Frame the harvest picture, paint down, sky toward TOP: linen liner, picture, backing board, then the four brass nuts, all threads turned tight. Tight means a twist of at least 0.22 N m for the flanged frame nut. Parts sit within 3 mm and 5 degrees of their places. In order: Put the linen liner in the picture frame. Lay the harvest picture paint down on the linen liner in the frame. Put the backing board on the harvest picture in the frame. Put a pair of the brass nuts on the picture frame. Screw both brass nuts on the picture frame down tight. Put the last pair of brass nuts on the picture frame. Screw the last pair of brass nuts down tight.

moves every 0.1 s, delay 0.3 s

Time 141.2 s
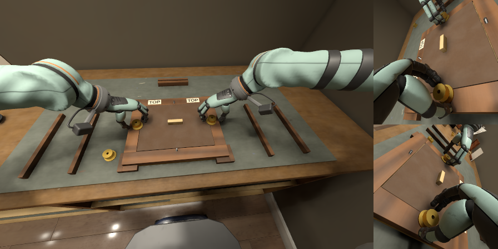C554 R521580313500600500401500510042t513512604i520567605m506567605e607520277 L459580307500600501421500438043t512488604i520433605m505433605e381520253

R524480528502516504500 L497482495501500499500
R533486539503522506500 L495481492502501497500
R536493544503524507500 L491485487503501495500
R537497545503525507500 L488490484504501494500
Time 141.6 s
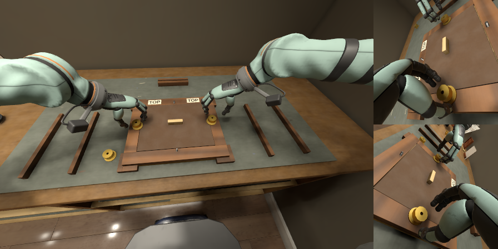C554 R527572320497600502403497522042t513512604i520567605m506567605e610519273 L459575306501600501422501438043t512488604i520433605m505433605e380518251

R537497545504525506500e504502496 L486494482505501494500
R536498545504525505500 L486497482504501494500
R536500545503525504500 L486500482503501495500
R536503545500525502500 L487502482
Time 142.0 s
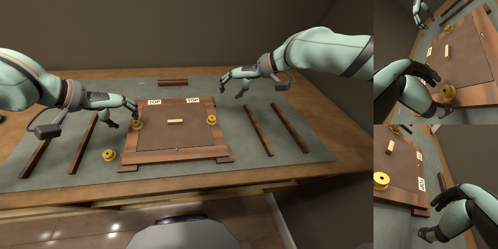C554 R542570340488599508418486555042t513512604i520567605m506567605e614521269 L454571300509599508421511440043t512488604i520433605m505433605e374519239

R536504546499525500500 L487502482
R535506547498525498500e480498521 L487504483499501501500
R535506547498525497500 L488506483498501502500
R534505545498525497500 L488506484498501502500
